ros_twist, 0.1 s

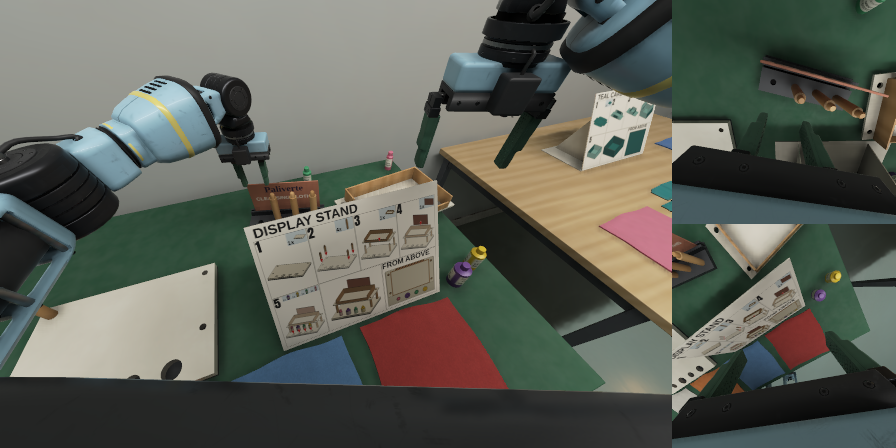R 458 -177 1194, 0 0 -100, 0 -100 0, 110. L 644 228 1006, 1 -1 -100, 14 -99 1, 46. Base. Camera 161 2 1372, 67 1 -74, 2 -100 0

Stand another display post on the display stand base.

right_twist: {linear: {x: 0.000, y: 0.000, z: 0.000}, angular: {x: 0.00, y: 0.00, z: 0.00}}
right_gripper: {position: 0.110}
left_twist: {linear: {x: 0.069, y: -0.071, z: -0.097}, angular: {x: 0.04, y: 0.03, z: -0.07}}
left_gripper: {position: 0.046}
cmd_vel: {linear: {x: 0.000, y: 0.000}, angular: {z: 0.00}}
